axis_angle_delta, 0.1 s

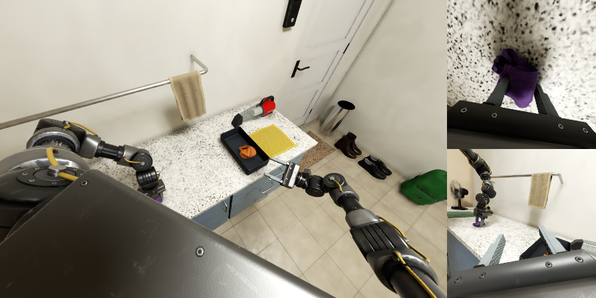R 539 -10 442, 0 100 9, 93 -3 38, 70. L 214 465 276, -17 9 -98, 86 -47 -19, 53. Base. Head 25 52. Camera 119 32 1042, 56 26 -79, 42 -91 0

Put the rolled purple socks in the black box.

right position: 0.0 0.0 0.0
left position: -0.6 0.4 0.2; rotation: -0.35 -0.94 0.00 1.4; gripper: 4.5
base: 0.0 0.0 0.0
head: -0.1 0.0
